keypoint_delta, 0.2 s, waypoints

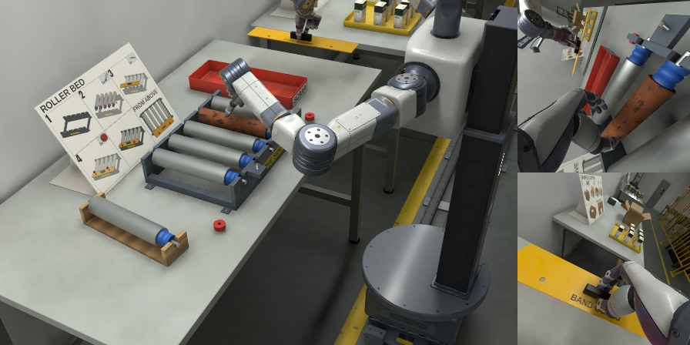R 103 888 1968, -18 98 10, 47 0 88, 9, tips 15 34 124, 24 58 125, 7 59 125, -10 42 56, -22 41 51. L -122 909 1523, -44 87 24, -47 0 -88, 56, tips 15 -11 125, 23 -82 126, 6 -83 125, -10 -40 66, -21 -39 60. Base. Camera 1032, -3 60 80, 100 5 0

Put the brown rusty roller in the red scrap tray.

R500499500505500508496500492t502515495i498492497m499492496r500501500l500500500 L500515500498500497503500505t500500500i500500500m500500501r500500500l500500500 B500500500
